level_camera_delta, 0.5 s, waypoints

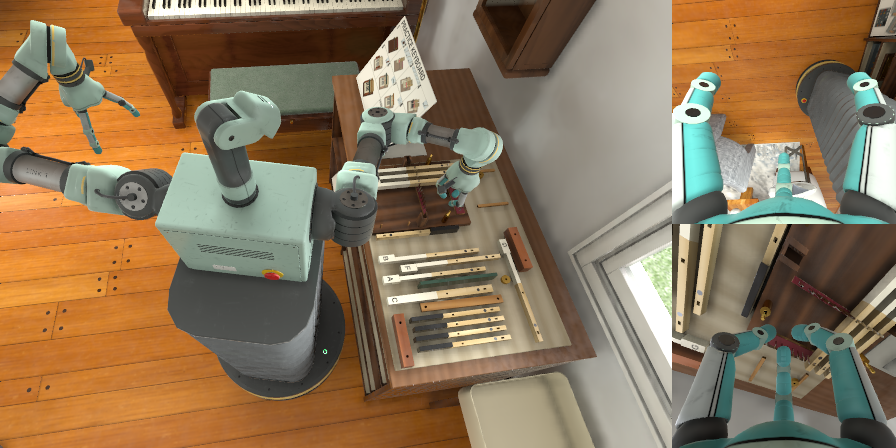R 399 956 615, -2 100 -1, -12 1 99, 22, tips 0 -19 147, 16 10 147, -17 9 146. L -573 782 700, 0 100 0, 83 0 56, 142, tips 0 82 147, 71 -41 147, -71 -41 147. Base. Camera 1082, 4 88 47, 100 -5 0

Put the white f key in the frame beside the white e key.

R557541338501499499501t500500500i501500500m499500500 L500500500 B500500500
